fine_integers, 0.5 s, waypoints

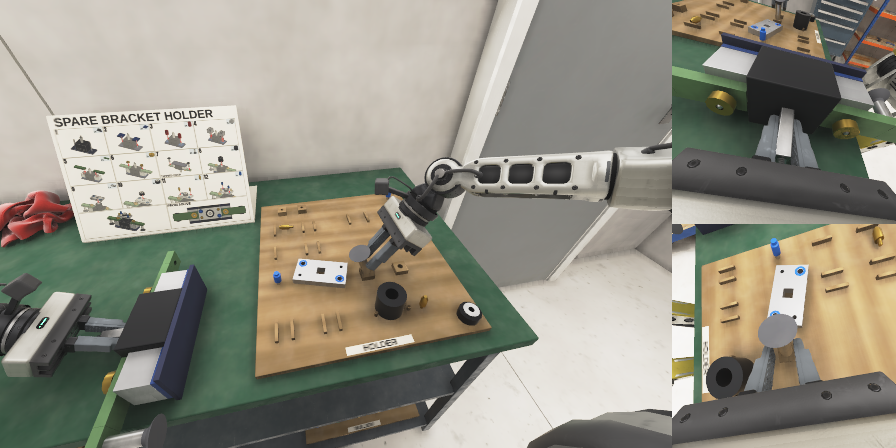R 434 -219 864, 5 60 -80, 99 -14 -4, 25. L 437 226 832, -15 -87 -47, -99 17 0, 16. Base. Head -20 40. Camera 120 -29 1258, 72 -26 -65, -34 -94 0
43351,-21862,86412,-19896,-17013,-6284,2550,43746,22564,83201,14030,-16598,8453,1592,0,0,0,-3497,7012

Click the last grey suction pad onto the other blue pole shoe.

43436,-20833,84995,-19887,-16993,-6317,2550,43761,22664,83200,14088,-16558,8492,0,-1,2,2,-3494,7011
